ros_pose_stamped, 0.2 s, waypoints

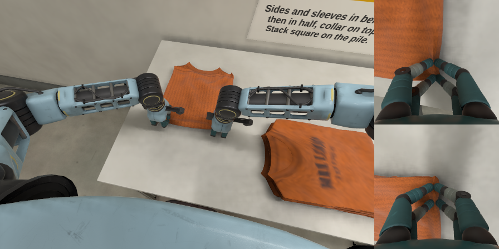R 443 -41 820, 17 0 -98, -98 0 -17, 0, tips 19 -13 130, 19 2 130, -19 5 131, -19 -12 130. L 440 176 823, 18 0 -98, -98 0 -18, 0, tips 19 2 130, 19 -13 131, -19 -7 132, -19 4 132. Base. Head 12 60. Camera 117 14 1395, 49 10 -87, 20 -98 0
right_pose: {position: {x: 0.4432, y: -0.0411, z: 0.8199}, orientation: {x: -0.703, y: 0.706, z: -0.063, w: 0.061}}
right_gripper: {position: 0.0000}
right_thumb: {thumb_x: 0.0185, thumb_y: -0.0127, thumb_z: 0.1299}
right_index: {index_x: 0.0186, index_y: 0.0021, index_z: 0.1301}
right_middle: {middle_x: -0.0186, middle_y: 0.0051, middle_z: 0.1306}
right_ring: {ring_x: -0.0186, ring_y: -0.0121, ring_z: 0.1304}
left_pose: {position: {x: 0.4399, y: 0.1765, z: 0.8226}, orientation: {x: -0.704, y: 0.705, z: -0.064, w: 0.062}}
left_gripper: {position: 0.0000}
left_thumb: {thumb_x: 0.0186, thumb_y: 0.0023, thumb_z: 0.1304}
left_index: {index_x: 0.0186, index_y: -0.0129, index_z: 0.1305}
left_middle: {middle_x: -0.0186, middle_y: -0.0069, middle_z: 0.1322}
left_ring: {ring_x: -0.0186, ring_y: 0.0037, ring_z: 0.1320}
base: {forward: 0.0000, left: 0.0000, turn_left: 0.000}
head: {pan: 0.202, tilt: 1.051}

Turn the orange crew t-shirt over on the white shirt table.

right_pose: {position: {x: 0.4443, y: -0.0415, z: 0.8209}, orientation: {x: -0.702, y: 0.707, z: -0.062, w: 0.060}}
right_thumb: {thumb_x: 0.0186, thumb_y: -0.0018, thumb_z: 0.1258}
right_index: {index_x: 0.0186, index_y: -0.0158, index_z: 0.1198}
right_middle: {middle_x: -0.0186, middle_y: -0.0134, middle_z: 0.1202}
right_ring: {ring_x: -0.0186, ring_y: 0.0071, ring_z: 0.1215}
left_pose: {position: {x: 0.4408, y: 0.1769, z: 0.8240}, orientation: {x: -0.704, y: 0.705, z: -0.063, w: 0.061}}
left_thumb: {thumb_x: 0.0186, thumb_y: -0.0097, thumb_z: 0.1239}
left_index: {index_x: 0.0186, index_y: 0.0062, index_z: 0.1218}
left_middle: {middle_x: -0.0186, middle_y: 0.0165, middle_z: 0.1194}
left_ring: {ring_x: -0.0186, ring_y: -0.0185, ring_z: 0.1189}
head: {pan: 0.201, tilt: 1.051}
